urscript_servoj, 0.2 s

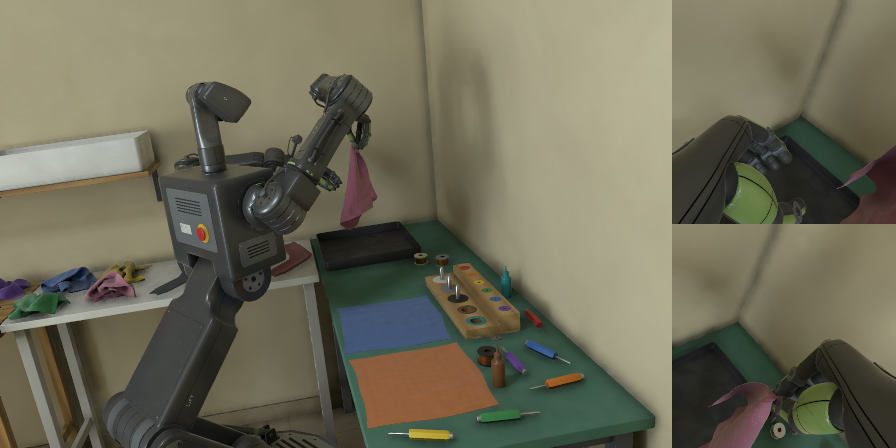R joints 133 7 -109 76 -83 76 -97, 548 25 388, 6 12 -99, 97 -25 3, 0, tips 16 47 123, 22 54 127, 3 45 125, -13 47 122, -28 49 109. L joints 91 61 -88 116 -131 47 -66, 559 160 246, 32 -69 -65, -91 -42 -1, 39, tips 15 -20 124, 21 -74 126, 4 -74 125, -13 -75 121, -27 -77 110. Torso joints 350. Base. Camera -694 -1220 663, 64 71 -29, 71 -69 -12
servoj([2.3166, 0.1271, -1.8985, 1.3239, -1.4517, 1.3214, -1.6908]) # right
rq_move(255) # right
set_thumb([0.016, 0.047, 0.123]) # right
set_index([0.022, 0.054, 0.127]) # right
set_middle([0.003, 0.045, 0.125]) # right
set_ring([-0.013, 0.047, 0.122]) # right
set_little([-0.028, 0.049, 0.109]) # right
servoj([1.5808, 1.0619, -1.5356, 2.0250, -2.2847, 0.8179, -1.1552]) # left
rq_move(151) # left
set_thumb([0.015, -0.020, 0.124]) # left
set_index([0.021, -0.074, 0.126]) # left
set_middle([0.004, -0.074, 0.125]) # left
set_ring([-0.013, -0.075, 0.121]) # left
set_little([-0.027, -0.077, 0.110]) # left
set_torso([0.350])
set_base([0.000, 0.000, 0.0000])

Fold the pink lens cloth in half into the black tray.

servoj([2.3165, 0.1267, -1.8981, 1.3230, -1.4512, 1.3220, -1.6927]) # right
rq_move(254) # right
set_thumb([0.021, 0.082, 0.100]) # right
set_index([0.018, 0.026, 0.113]) # right
set_middle([0.006, 0.035, 0.119]) # right
set_ring([-0.012, 0.048, 0.122]) # right
servoj([1.5702, 1.0062, -1.4979, 2.0827, -2.4049, 0.9671, -0.9482]) # left
set_middle([0.004, -0.075, 0.125]) # left
set_base([0.000, 0.000, -0.0004])
